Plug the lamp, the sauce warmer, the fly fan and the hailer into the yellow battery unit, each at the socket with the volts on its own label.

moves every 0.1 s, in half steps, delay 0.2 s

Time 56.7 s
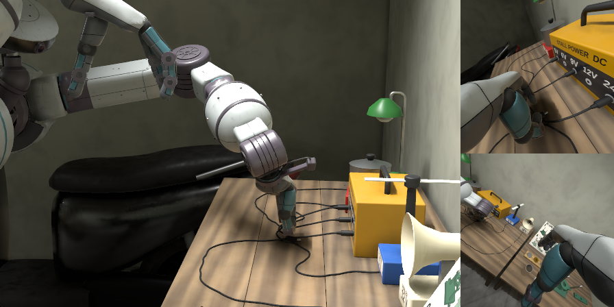C512 R454534511500600500600500501119t521486652i530630654m506630655e360556460 L536636627517599498487500401012t524464633i526419635m509446593e472549695

L518524501
L507524499
L500520500
L498514499
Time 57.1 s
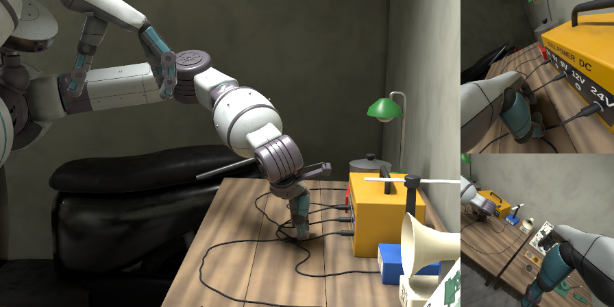C512 R454534511500600500600500501119t521486652i530630654m506630655e360556460 L542640627517599498488500401012t524464633i526419635m509446593e473552692

L494506494
L486502488t499500501
L480500487
L475502491
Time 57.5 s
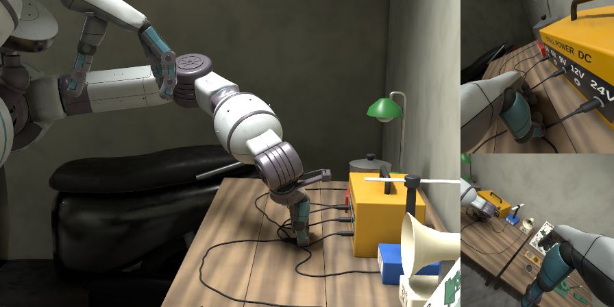C512 R454534511500600500600500501119t521486652i530630654m506630655e360556460 L541642626517598498488500401012t525464633i526419635m509446593e473553692

L474502497
L474502502e498494512
L473502504500500500500e498492512
L471502503e498492512
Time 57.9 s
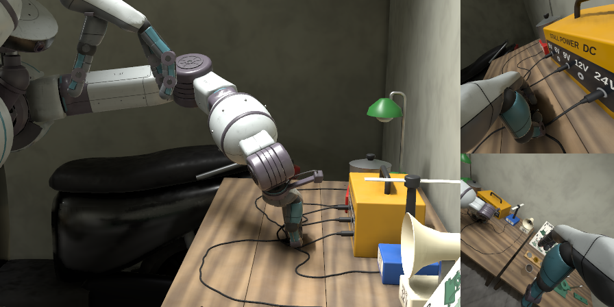C512 R454534511500600500600500501119t521486652i530630654m506630655e360556460 L537642625518598498488500401011t525464633i526419635m509446593e473553693

L475500505e499496511
L479500505e499498511
L489502503t498501500e499498506
hold
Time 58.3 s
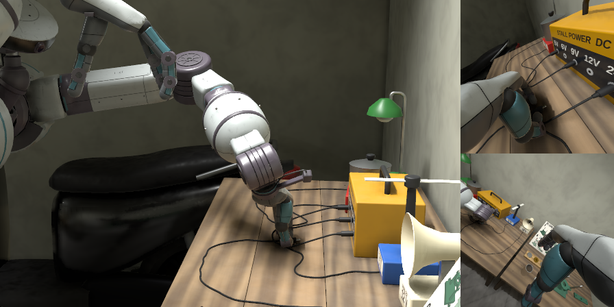C512 R454534511500600500600500501119t521486652i530630654m506630655e360556460 L531642625518598498488500401012t525464634i526419635m509446593e472551696

hold
Lt497500500
hold
hold
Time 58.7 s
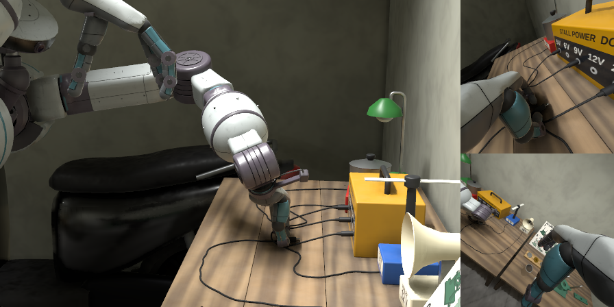C512 R454534511500600500600500501119t521486652i530630654m506630655e360556460 L530642626518598498488500401012t525464633i526419635m509446593e472551696

Lt499497500i500503500
L500502500t500496500i501505500
L502502501i501505500
Li500505500
L500502500500500500500t499498500i500505500
Lt499498500i500505500
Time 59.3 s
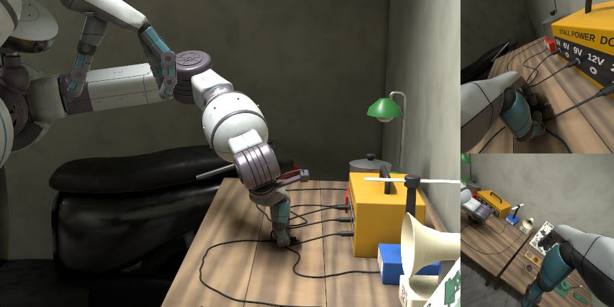C512 R454534511500600500600500501119t521486652i530630654m506630655e360556460 L530642626518598498488500401006t525461633i527424635m509446593e472551696

Lt499497500i501505500
Lt499496500i501505500
Lt499499500i500499500
Lt499497498i500503498m500500499
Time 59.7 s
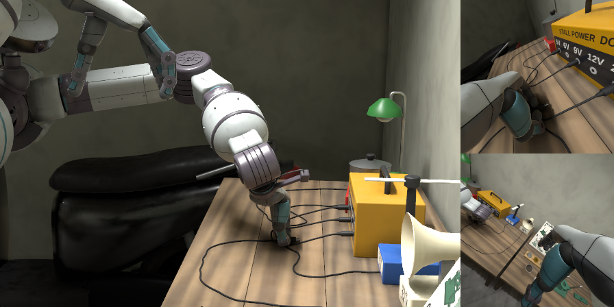C512 R454534511500600500600500501119t521486652i530630654m506630655e360556460 L530642625518598498488500401001t525459634i527430636m509446593e472551696

Lt500494497i501506497m500500496
Lt500492497i502508497
Lm500500496
Lm500500496
